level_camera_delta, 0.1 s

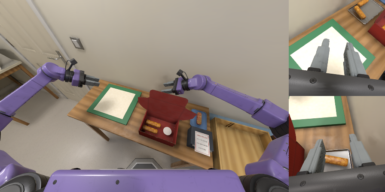R 136 467 436, -74 58 35, 32 -16 93, 47. L -295 416 441, 77 57 28, 34 -1 -94, 30. Base. Head 0 52. Camera 666, 0 78 62, 100 0 0

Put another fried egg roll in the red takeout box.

R545549499502501500500 L500500500 B500500500
